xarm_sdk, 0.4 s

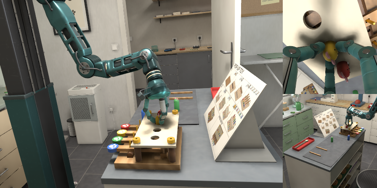R 502 -123 113, 0 0 -100, -48 87 0, 23, tips 0 -19 152, 18 10 153, -17 10 152. Base. Camera 612 -959 466, -19 94 -28, 98 17 -10
arm.set_servo_cartesian([502.4, -122.7, 113.1, 180.0, -0.1, -151.0])
arm.set_gripper_position(131)
arm.move_thumb(0.0, -18.9, 152.2)
arm.move_index(17.8, 10.3, 152.6)
arm.move_middle(-17.0, 9.8, 152.1)
base.move(0.0, 0.0, 0.0)

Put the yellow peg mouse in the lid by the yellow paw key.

arm.set_servo_cartesian([502.1, -122.6, 108.8, 180.1, -0.1, -151.0])
arm.set_gripper_position(46)
arm.move_thumb(0.0, -11.4, 149.1)
arm.move_index(8.7, 4.2, 148.3)
arm.move_middle(-8.0, 4.3, 147.6)
base.move(0.1, 0.0, 0.0)
